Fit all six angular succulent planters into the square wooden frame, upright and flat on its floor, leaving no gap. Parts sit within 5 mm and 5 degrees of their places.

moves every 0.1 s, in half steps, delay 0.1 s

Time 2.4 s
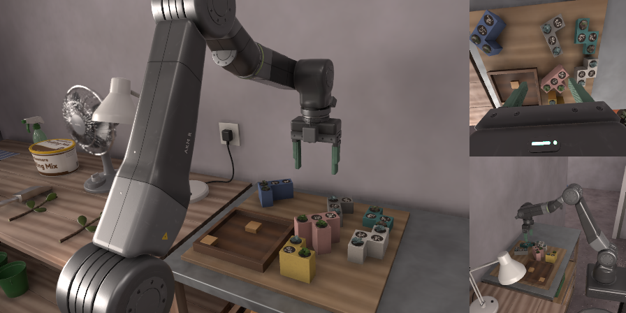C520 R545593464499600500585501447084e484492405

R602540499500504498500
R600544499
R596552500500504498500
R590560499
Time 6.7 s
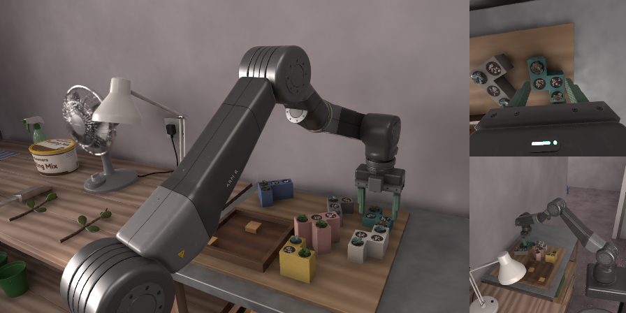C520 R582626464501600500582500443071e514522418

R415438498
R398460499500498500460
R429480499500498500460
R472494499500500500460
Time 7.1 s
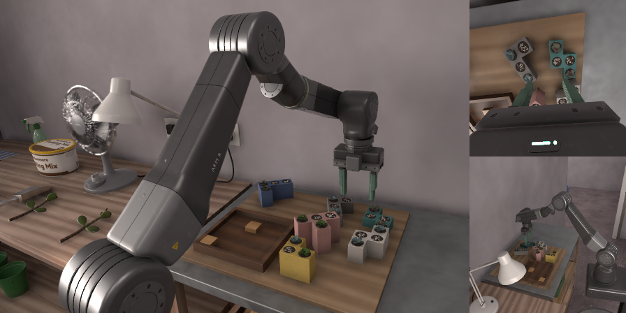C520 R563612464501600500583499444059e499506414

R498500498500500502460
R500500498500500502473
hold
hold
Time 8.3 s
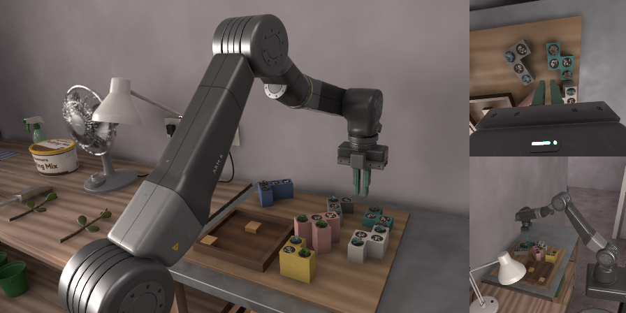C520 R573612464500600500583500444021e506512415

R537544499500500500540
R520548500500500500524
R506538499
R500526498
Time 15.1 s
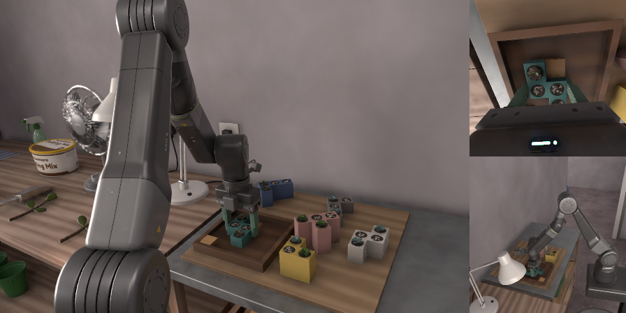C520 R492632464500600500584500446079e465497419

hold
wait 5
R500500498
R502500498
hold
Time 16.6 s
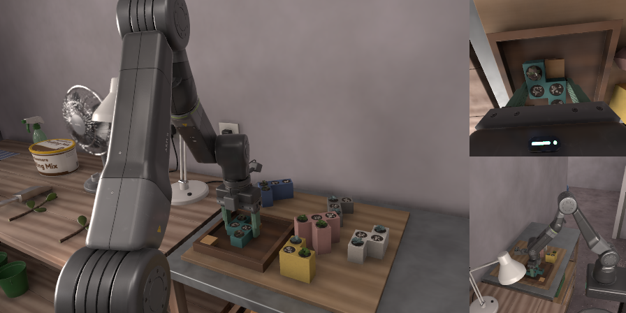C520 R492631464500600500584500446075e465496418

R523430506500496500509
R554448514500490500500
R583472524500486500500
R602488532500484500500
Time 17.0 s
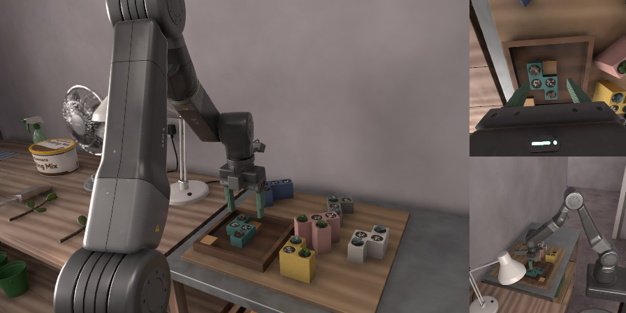C520 R498618465501600501586500449084e466491411

R608496533500484500500
R608500531500484500500
R606500530500484500500
R606498530500482498500
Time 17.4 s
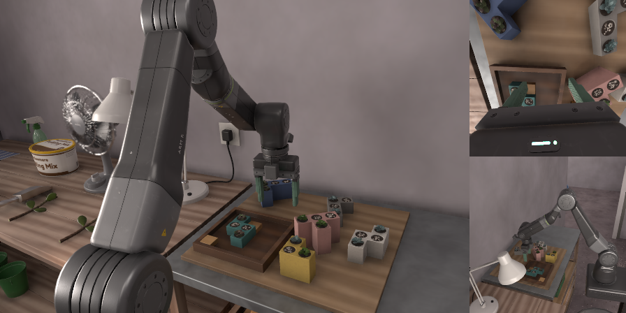C520 R521617472500600500591500459084e478498416

R608500533500482498500
R608502533500484498500
R604504532500484500500
R594506528500484500500
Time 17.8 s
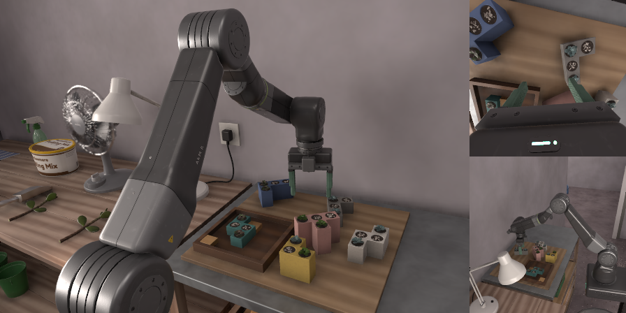C520 R544617480500600500596500472084e491508422

R581510523502486498500
R556512517502492498500
R533512510500496498500
R513508505
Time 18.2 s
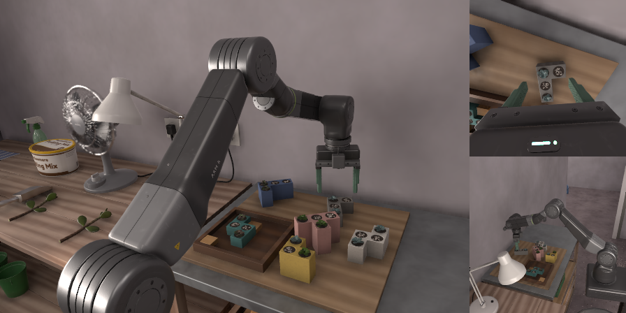C520 R562619485500600500598500481084e502520427

R502502500
hold
hold
hold
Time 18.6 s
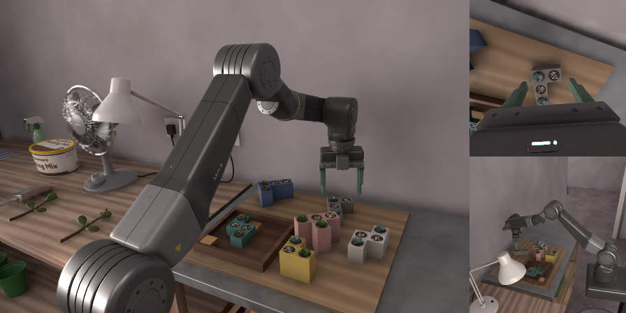C520 R564621485500600500598500482084e503522428

hold
hold
R496498499
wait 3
R498512498
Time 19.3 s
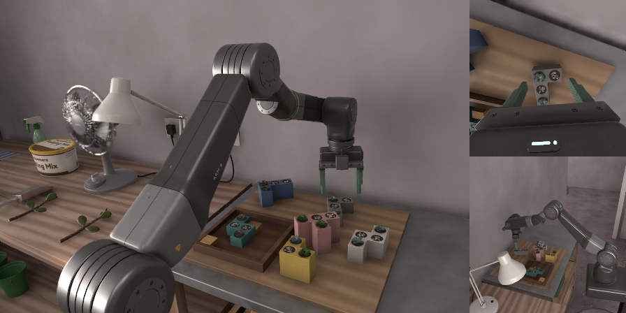C520 R564621486500600500598500482084e503522428

R498530498500498500500
R498542500
R498544500
R496536497
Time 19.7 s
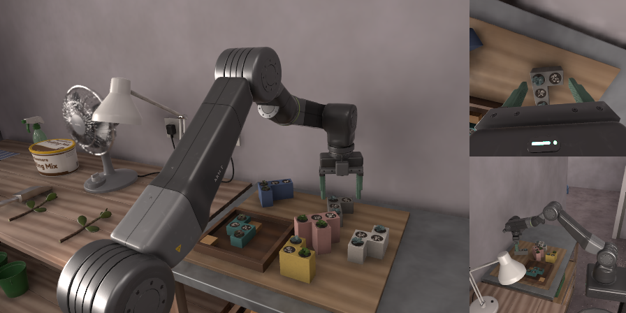C520 R564626486500600500598500483084e504525429

R498524498
R498510498
R498502500
R498498500
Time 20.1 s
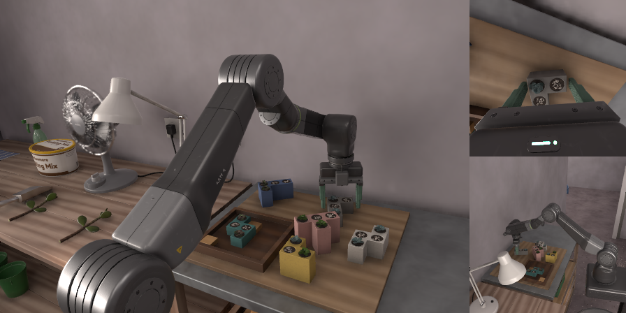C520 R564632485500600500598500483084e504527430

R498498500500500500460
R498498500500500500460
R498498500500500500460
R498498498500500500460
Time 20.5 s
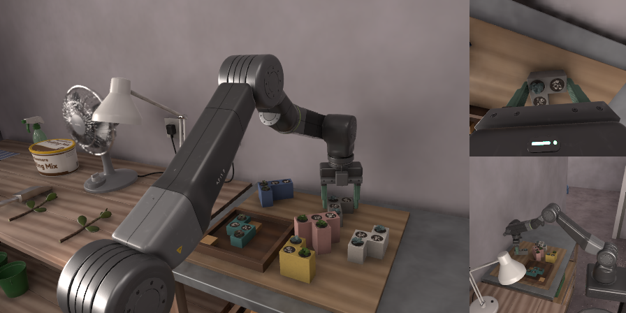C520 R564632486500600500598500483070e504528431

R498498498500500500490
R498498498500500500490
R498498498500500500490
hold
hold
R500498500
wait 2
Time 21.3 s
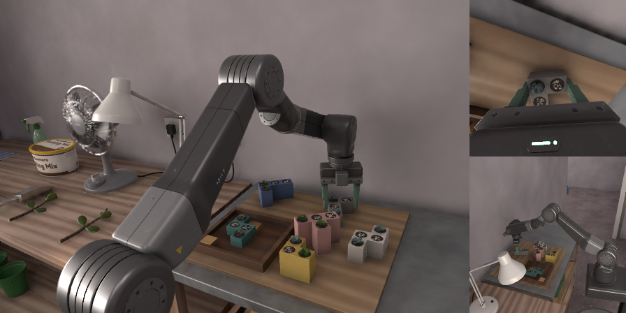C520 R564632486500600500598500483070e504528431

hold
R492478499
R484456497500502500500
R458438496502508500500
R428436494500512500500
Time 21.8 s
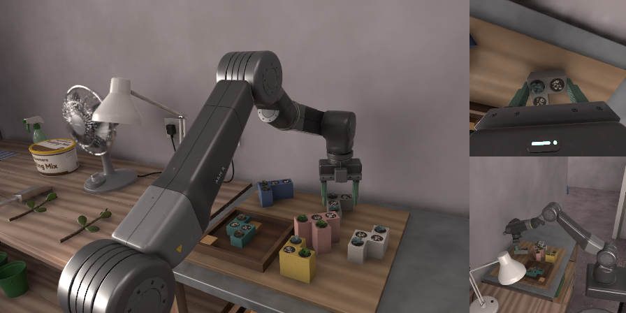C520 R562627485500600500598500481070e501521428

R403448494500514500500
R391468494500516500500
R389484493500518502500
R387490493498518502500
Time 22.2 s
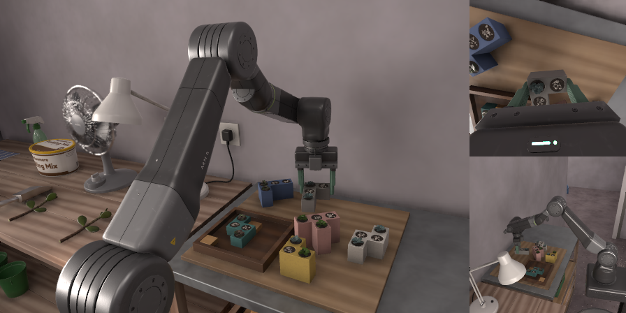C520 R544618484501600501596500472070e491511425

R388496491498518500500
R388496491500518500500
R387496493500516502500
R389496493500516502500
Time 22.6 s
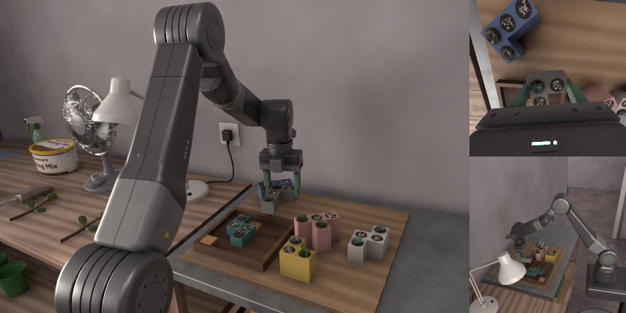C520 R517617483501600500590499457070e474501422

R400498493500516500500
R416498492500514500500
R438496494500510502500
R460498496500506502500
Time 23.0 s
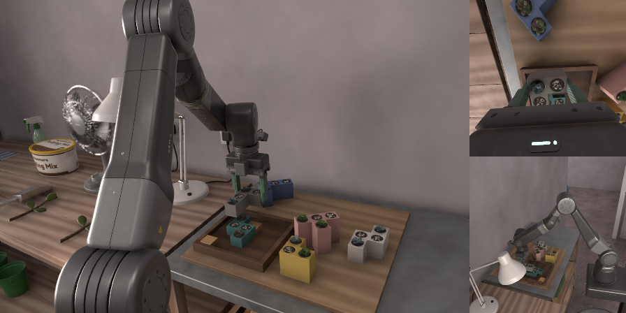C520 R498617482501600500586499449070e466497420

R480498496
hold
hold
hold
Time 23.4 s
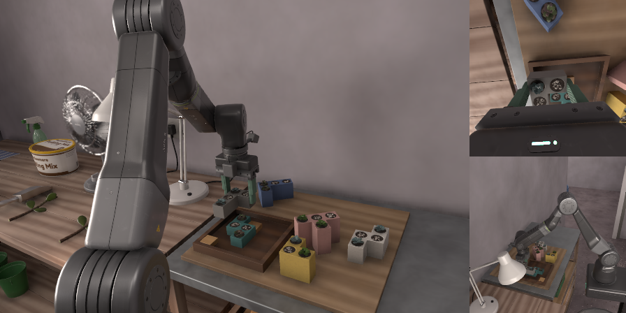C520 R493618482500600500584500446070e463497420

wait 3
R502496498
hold
R500498498
hold
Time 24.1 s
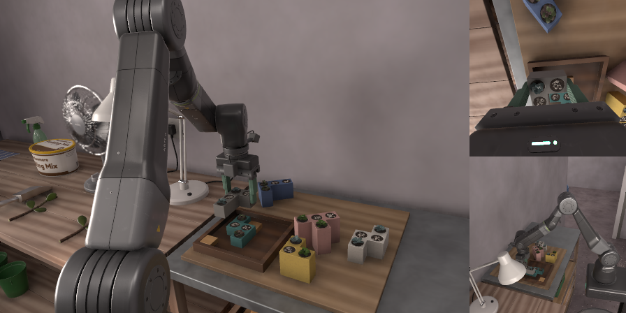C520 R493618482500600500584500446070e464497420

hold
R498506498
R499516496
R499524496500500502500
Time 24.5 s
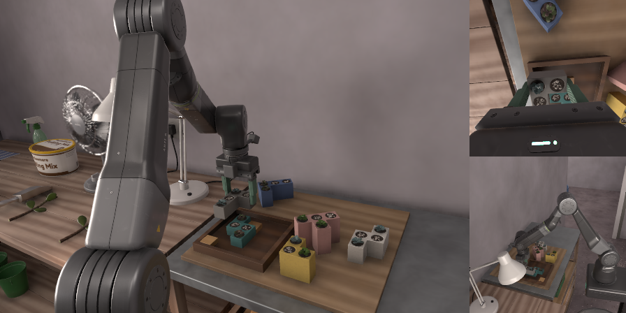C520 R493619482500600500584500446070e464497420

R501528496
R500534498
R498534498
R498528498
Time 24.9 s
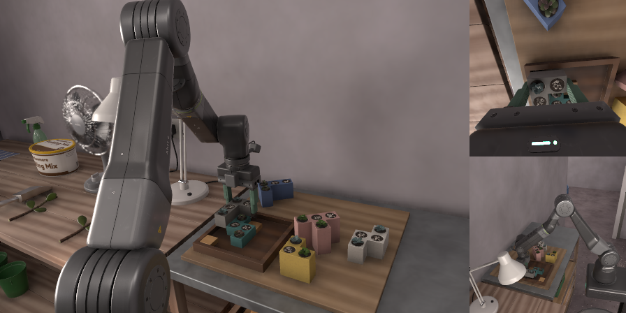C520 R493626482500600500584500446070e465500423

R500520498
R500508498
hold
hold
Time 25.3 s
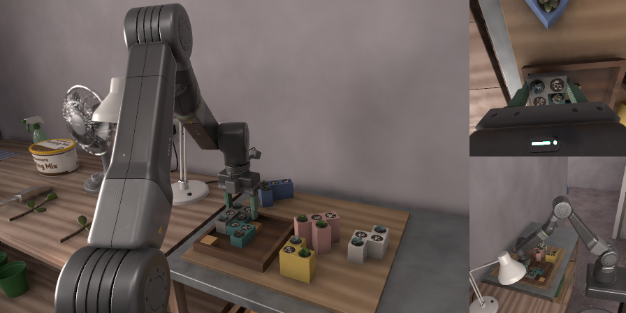C520 R493630481500600500584500446070e465502426

R500500498500500500510
R500500498500500500505
hold
hold
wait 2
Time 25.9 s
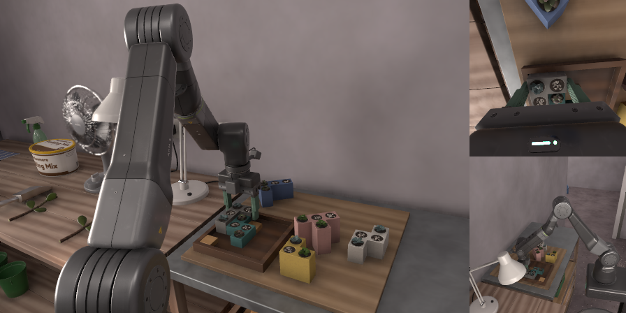C520 R493630481500600500584500446075e465503426

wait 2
R498478498
R498458498
R500448498
R504450503500504500473
R518460522500518500500
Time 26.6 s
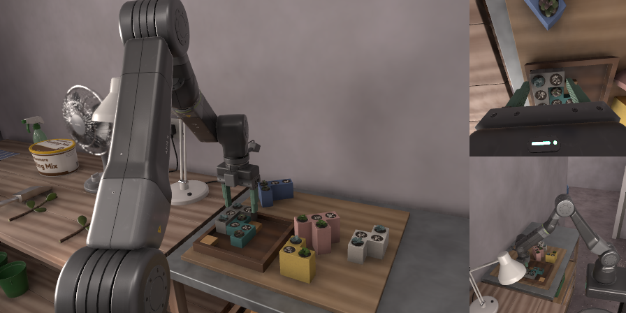C520 R493623481500600500584500446075e464499422

R535472543500534500500
R553486563500550500500
R565492577500562500500
R568496584500568500500
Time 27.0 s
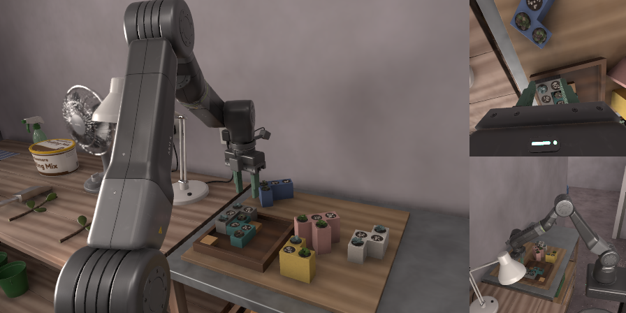C520 R500617490500600500570500428048e467502425

R568498584500566498500
R561502575502560498500
R551504563502552498500
R537506544502538498500
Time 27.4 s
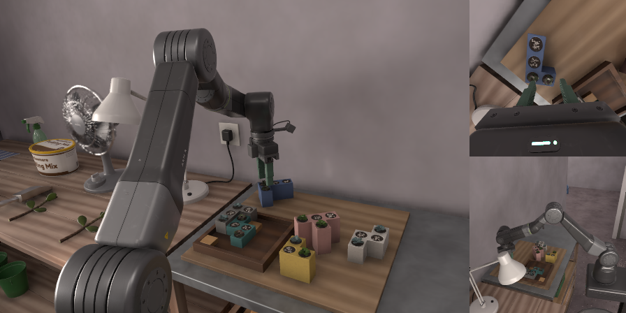C520 R516617510500600500523500403048e477518438

R523506529500524500500
R512504512
hold
R498498498502500498500
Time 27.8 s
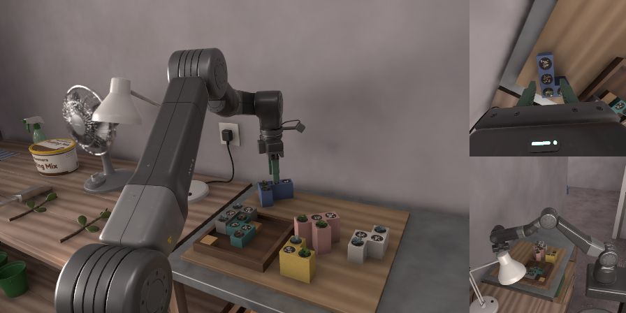C520 R520618515500600499508499400048e479524441

hold
hold
R500512500
R498526500
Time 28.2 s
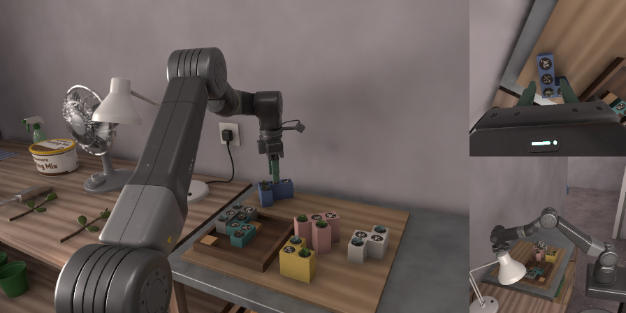C520 R520618515500600500508500400048e478523441

R498536500
R498536500
R498530498
R498522498
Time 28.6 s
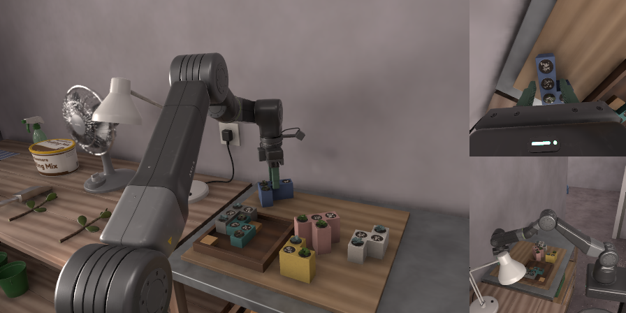C520 R520625516500600500508500400048e479526442

R500510498
hold
hold
R500498498500500500460
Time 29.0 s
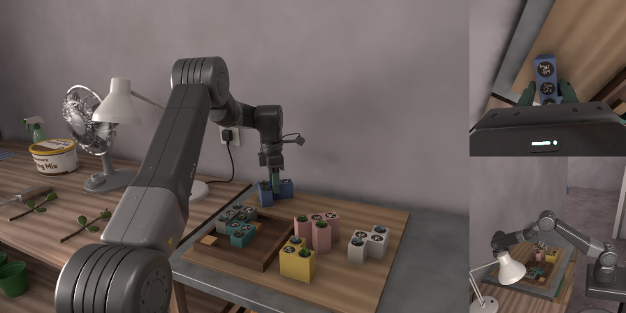C520 R520628516500600500508500400048e479528443

R498498498500500500460
R498498498500500500460
hold
R500498498500500500466
hold
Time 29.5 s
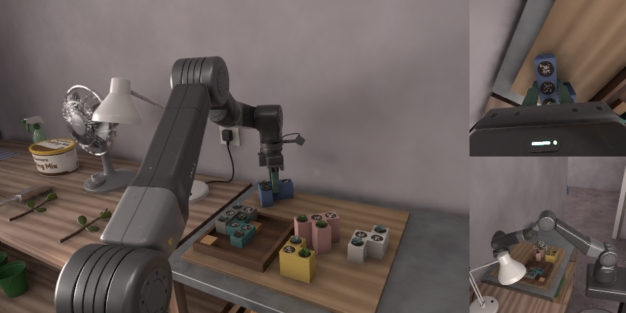C520 R520628516500600500508500400034e479528443

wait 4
R499480496500496500500
R496460487500490500500
R488442465500470500500
R481436441500448502500
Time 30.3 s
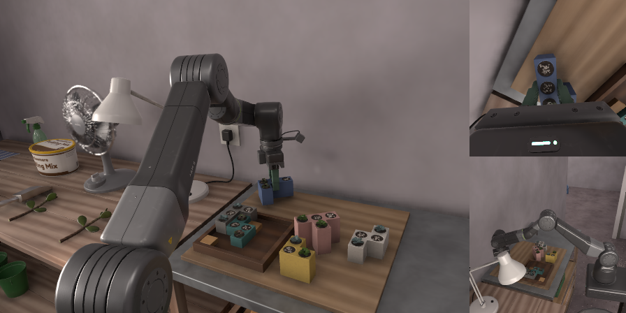C520 R520625515500600500512500401035e479525442

R475446428500434502500
R474466422500428500500
R472482419500426500500
R472486419498426500500
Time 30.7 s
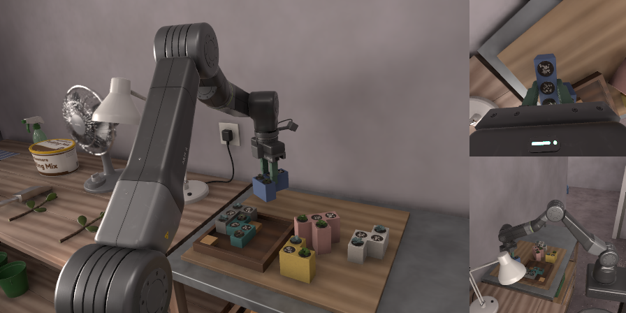C520 R514615499500600501560500420035e474506428

R472490419498426500500
R472494421500426500500
R472496421500426500500
R474496420498426500500
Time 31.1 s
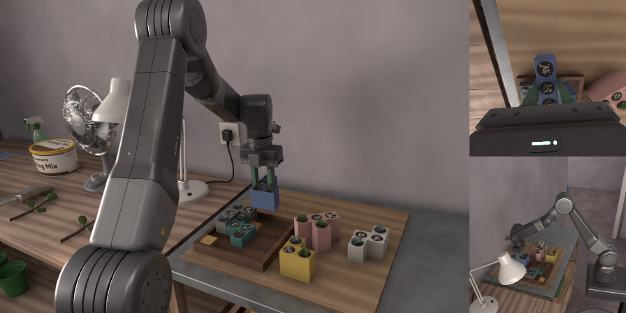C520 R509614484500600501590500457035e471498420

R474496420498426500500
R472496419500426500500
R472496419500426500500
R472496419498426500500
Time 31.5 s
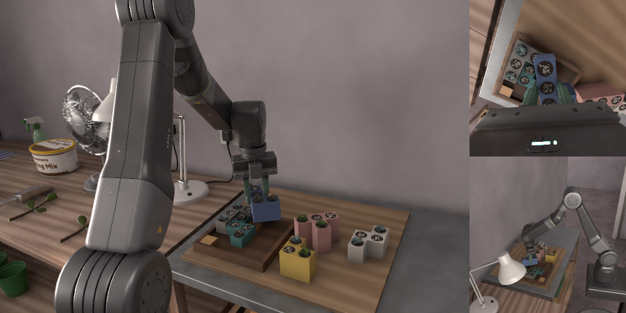C520 R503614467500600501599500511035e468491410

R474496422498426500500
R474496424500428500500
R477496430500436500500
R479496439498444500500
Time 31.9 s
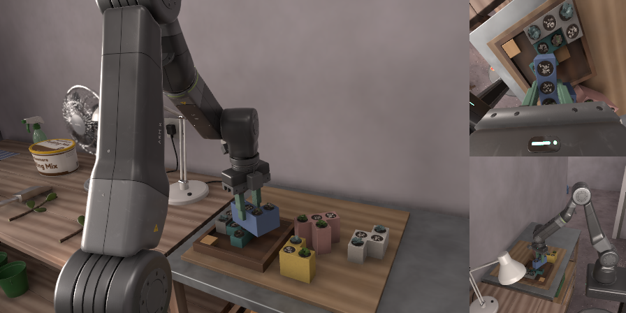C520 R498614450500600501579499562035e465485399

R486498457498458500500
R491498472500474500500
R495496485500488500500
R497496493
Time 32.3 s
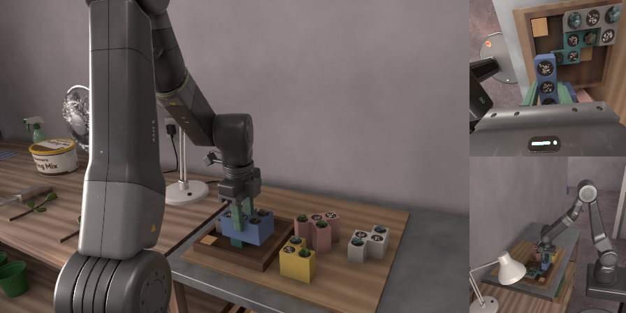C520 R494614440500600500554500584035e463482393

hold
hold
hold
R500506500
R500516500
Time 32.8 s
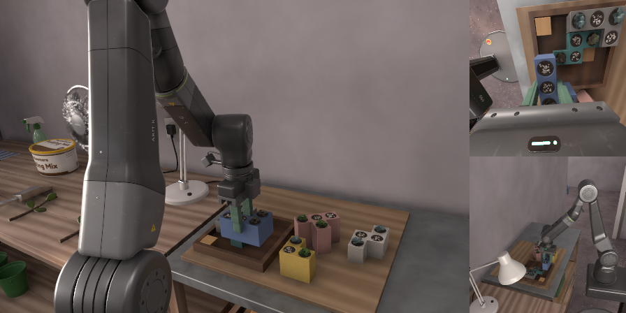C520 R494614440500600500554500584035e463482393

R500524500502500500500
R500528498
R500532498
R498534498
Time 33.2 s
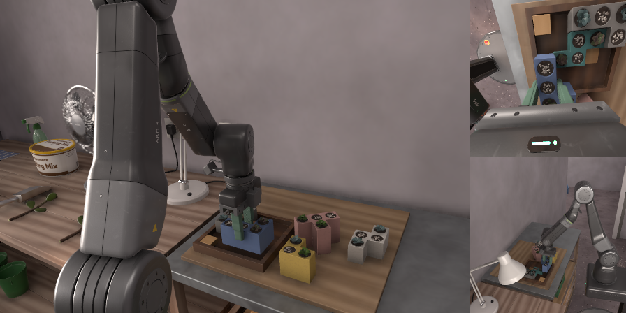C520 R494620440500600501554499584035e464484398

R498528498
R498520498
R500508498
hold
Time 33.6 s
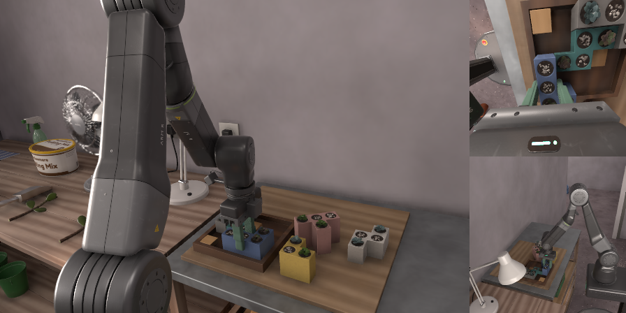C520 R494626440500600501554500584035e466487403

hold
R500502498500500500510
R500502498500500500505
hold
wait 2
